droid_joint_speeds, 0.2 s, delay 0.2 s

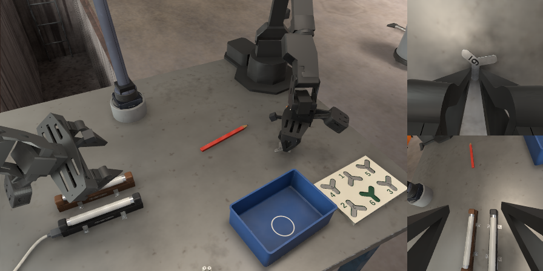R joints 32 4 109 50 66 106, 313 -142 168, -24 68 -70, 96 4 -29, 66. L joints 30 12 118 1 48 66, 364 289 12, 2 -2 -100, -58 81 -3, 9. Camera 740 -198 598, -62 38 -69, 52 85 0

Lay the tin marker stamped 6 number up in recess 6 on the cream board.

[0.00, 0.00, 0.00, 0.00, 0.00, 0.00, 0.00, 0.00, -0.03, -0.02, 0.00, 0.12, 0.00, 0.93]
